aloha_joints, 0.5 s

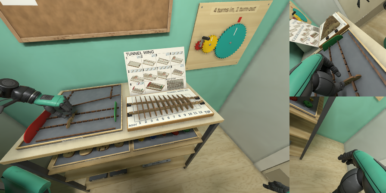R joints 85 111 -126 122 -163 17 -118, 301 -432 711, 0 0 -100, 100 0 0, 96, tips 15 -12 123, 21 106 124, 4 106 125, -13 107 122, -28 104 102. L joints 117 106 -111 89 128 -79 -82, 360 513 907, 5 -9 -99, -49 87 -10, 4, tips 15 -33 125, 15 -61 126, 7 -43 74, -10 -40 66, -22 -39 60. Torso joints 219. Base. Head 15 30. Camera 155 24 1280, 74 23 -63, 26 -96 -4
[2.049, 1.849, -1.929, 1.547, 2.228, -1.386, -1.433, 0.04, 0.015, -0.033, 0.125, 0.015, -0.061, 0.126, 0.007, -0.043, 0.074, -0.010, -0.040, 0.066, -0.022, -0.039, 0.060, 1.478, 1.939, -2.192, 2.137, -2.849, 0.295, -2.065, 1.00, 0.015, -0.012, 0.123, 0.021, 0.106, 0.124, 0.004, 0.106, 0.125, -0.013, 0.107, 0.122, -0.028, 0.104, 0.102, 0.219, 0.000, 0.000, 0.000, 0.270, 0.531]

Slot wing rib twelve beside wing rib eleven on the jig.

[2.087, 1.862, -1.992, 1.547, 2.227, -1.361, -1.464, 0.04, 0.015, -0.033, 0.124, 0.015, -0.061, 0.126, 0.007, -0.043, 0.074, -0.010, -0.041, 0.065, -0.022, -0.039, 0.060, 1.474, 1.941, -2.186, 2.140, -2.846, 0.295, -2.068, 1.00, 0.015, -0.012, 0.123, 0.021, 0.106, 0.124, 0.004, 0.106, 0.125, -0.013, 0.107, 0.122, -0.028, 0.104, 0.102, 0.218, 0.000, 0.000, 0.000, 0.269, 0.531]
